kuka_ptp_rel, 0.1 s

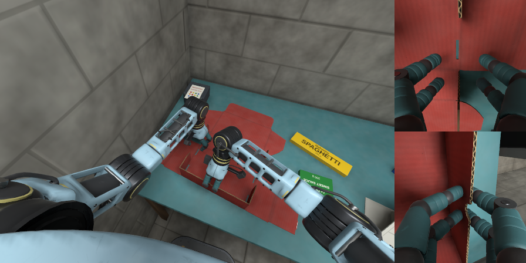R joints 42 5 -69 74 -121 94 72, 353 37 871, -33 6 -94, -92 17 34, 0, tips 19 -3 129, 19 10 131, -19 9 131, -19 -3 129. L joints 30 4 -23 67 15 -93 -82, 522 147 858, 1 -2 -100, 19 98 -2, 46, tips 19 31 131, 19 -31 131, -19 -31 131, -19 31 131. Torso joints 821. Base. Head 17 54. Camera 123 22 1512, 56 18 -81, 30 -95 0

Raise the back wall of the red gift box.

R: PTP_REL {A1 -0.01, A2 0.01, A3 -0.01, A4 0.05, A5 -0.01, A6 0.01, A7 0.04}
L: PTP_REL {A1 3.03, A2 -1.14, A3 -0.08, A4 -4.87, A5 -0.06, A6 1.36, A7 -0.27}
L: GRIP(46.0)
